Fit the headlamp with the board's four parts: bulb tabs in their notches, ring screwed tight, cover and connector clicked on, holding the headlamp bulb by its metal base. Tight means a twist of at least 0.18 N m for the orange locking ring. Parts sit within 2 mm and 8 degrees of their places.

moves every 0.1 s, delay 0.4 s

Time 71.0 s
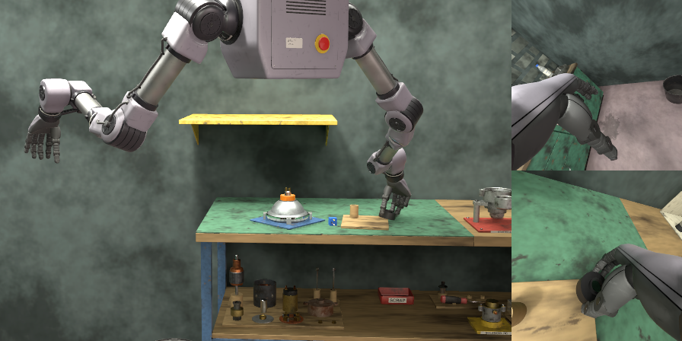C508 R622627834474596493564522573056t515508625i523580626m505580625r489540566l473537559e614534747 L350566742500600500557500418096t515512623i526395624m505394625r484394622l460398603e420540668

Rt505556480i498472492m500475491l500500497
Rr500500497
Rt507555478i497468490m500471489r500500497l500500498
Rl500500498
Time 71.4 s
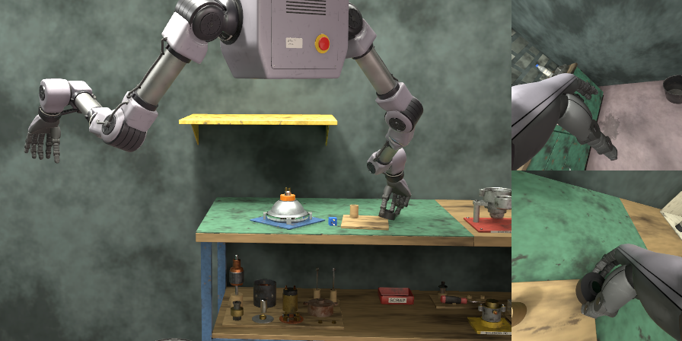C508 R622627834474596493564522573054t515509625i523577626m505578625r489540566l473537559e614534747 L350566742500600500557500418096t515512623i526395624m505394625r484394622l460398603e420540668

R500498500r500500497l500500498
R499487500
R495476500500499500500t508555478r500501497l500501498
R478471499499493499500t508550482i498471492m500474491l500501498
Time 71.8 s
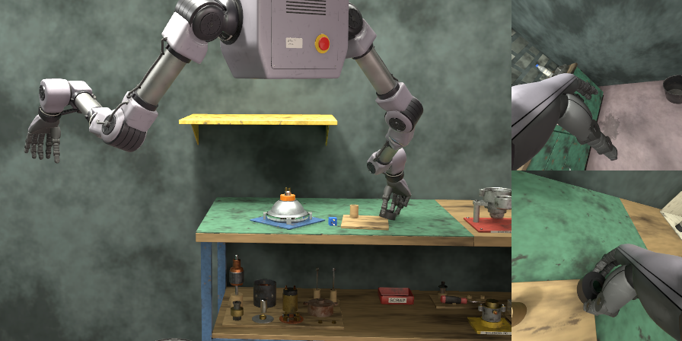C508 R622627834474596493564522573050t513512625i523577625m505578625r489540562l473537556e614534747 L350566742500600500557500418096t515512623i526395624m505394625r484394622l460398603e420540668

R458472498498487499500t509555478i497468490m500472489r500501498
R446475497498484498500r500501498l500501498
R442475497499483498500t507555478r500501499
R441475496500483498500r500501499l500501499
